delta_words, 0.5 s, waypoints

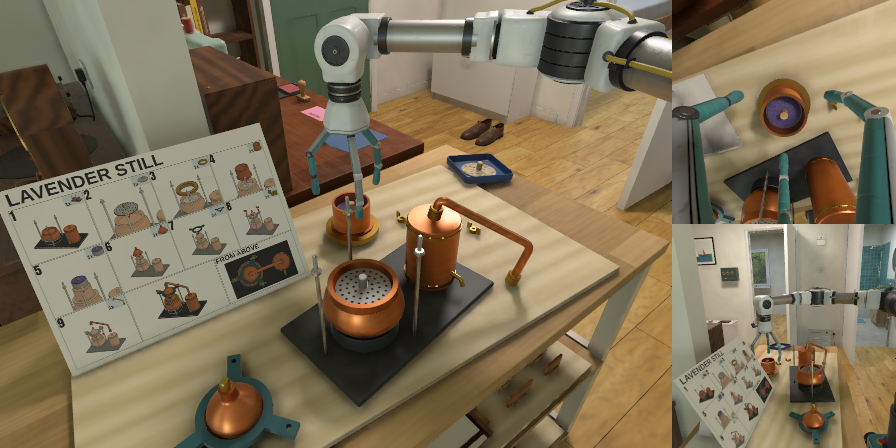R -1 460 742, 0 100 1, 95 0 -31, 135, tips 0 -74 200, 64 37 200, -64 37 200. Base. Camera 1329, -4 58 81, 100 7 0

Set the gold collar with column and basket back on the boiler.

R right 1 down 82 near 1 tipnear 1t500500500i500500500m500500500 B500500500
